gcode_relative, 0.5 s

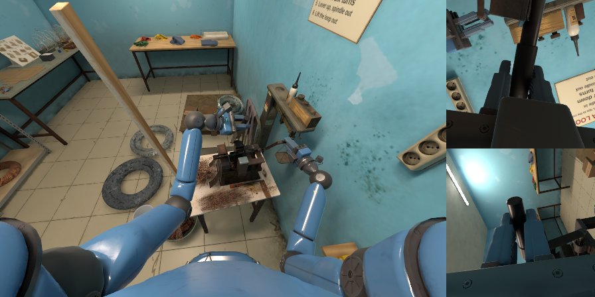R 597 -308 369, 95 31 -4, -4 -1 -100, 15. L 599 -99 484, 34 -89 -31, 87 17 46, 26. Base. Head 0 50. Camera 105 1 907, 64 0 -77, 0 -100 0

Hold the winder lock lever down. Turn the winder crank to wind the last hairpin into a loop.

T1 G91 G1 X0.7 Y-0.8 Z0.0 A0.0 B0.0 C0.0 S0.0
T2 G91 G1 X102.3 Y20.7 Z11.2 A-5.7 B26.9 C-1.6 S15.7
